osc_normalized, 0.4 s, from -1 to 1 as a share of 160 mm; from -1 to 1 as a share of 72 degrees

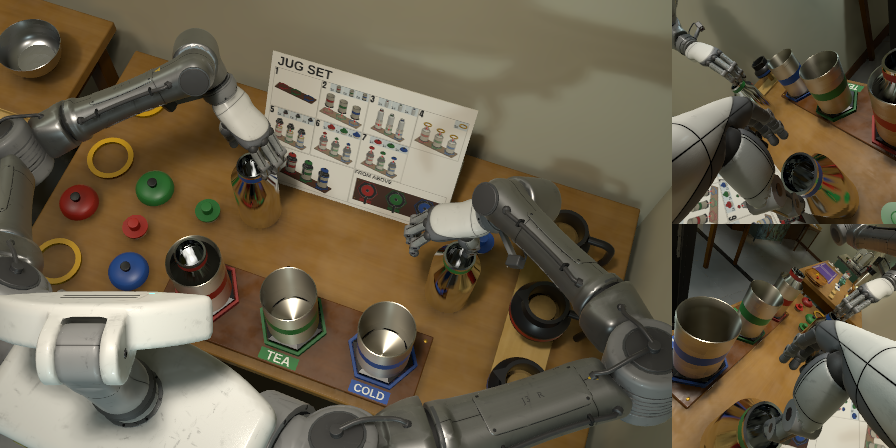R 548 -226 240, 0 1 -100, -26 97 1, 75, tips 11 5 134, 25 97 136, 7 97 136, -11 97 132. L 574 174 241, 0 0 -100, 26 97 0, 75, tips 11 -6 134, 25 -96 135, 7 -97 135, -11 -97 131. Base. Camera -18 -285 1528, 38 18 -91, 42 -91 0

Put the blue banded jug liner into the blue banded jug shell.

[0.077, -0.178, -0.007, 0.000, 0.000, 0.000, -0.46, 0.000, 0.000, 0.000, 0.000, 0.000, 0.000, 0.000, 0.000, 0.000, 0.000, 0.000, 0.000, 0.001, -0.003, 0.000, 0.000, 0.000, 0.000, -0.45, 0.000, 0.000, 0.000, 0.000, 0.000, 0.000, 0.000, 0.000, 0.000, 0.000, 0.000, 0.000, 0.000, 0.000, 0.000]
